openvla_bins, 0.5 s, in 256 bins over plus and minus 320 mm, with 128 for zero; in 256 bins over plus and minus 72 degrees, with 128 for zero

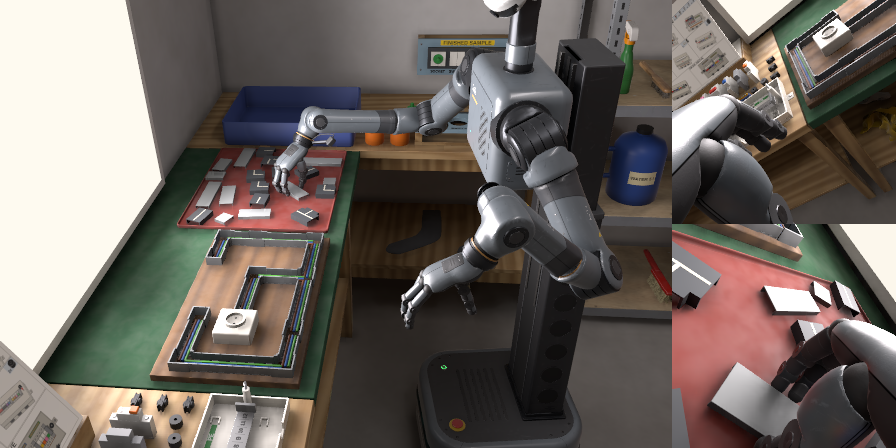R -134 -110 2066, 2 84 54, -79 35 -51, 40, tips 17 15 124, 26 70 125, 6 73 125, -13 40 67. L 193 160 1248, 4 84 54, 100 -5 0, 96, tips 17 13 122, 29 -106 123, 6 -107 125, -18 -107 121. Base. Camera 1839, -4 -84 -54

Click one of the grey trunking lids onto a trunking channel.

128 124 125 128 128 128 54 129 142 124 128 122 126 128 121 126 128 128 126 128 128 128 128 128 128 255 128 128 128 128 128 128 128 128 128 128 128 128 128 128 128
